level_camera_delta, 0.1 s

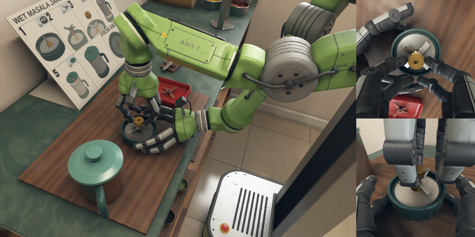R -60 528 471, -96 26 -1, -1 1 100, 126, tips 18 -73 147, 18 70 148, -18 56 145, -18 -51 146. L -67 493 491, 0 100 1, -99 0 16, 27, tips 18 22 147, 18 -21 147, -18 -10 143, -18 11 143. Base. Camera 568, 5 71 70, 100 -7 0

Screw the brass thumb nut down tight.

R501507502501500499500t500500500i500500500m500475500r500524499 L490500499500438500506t500502500i500497500m500488503r500511503 B500500500
